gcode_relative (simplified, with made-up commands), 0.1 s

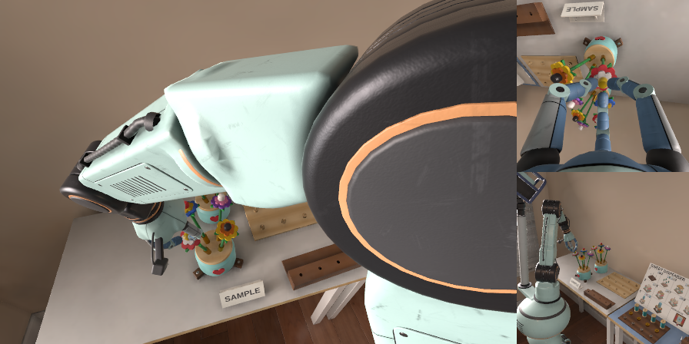R 356 267 1061, 19 -19 -96, 54 84 -6, 17, tips 0 -17 147, 14 8 147, -14 8 147. Base. Head -16 46. Camera 49 187 1533, 67 -19 -72, -28 -96 0

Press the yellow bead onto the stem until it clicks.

G91 G1 X-0.1 Y0.0 Z-2.9 A0.0 B0.0 C0.0 S21.6
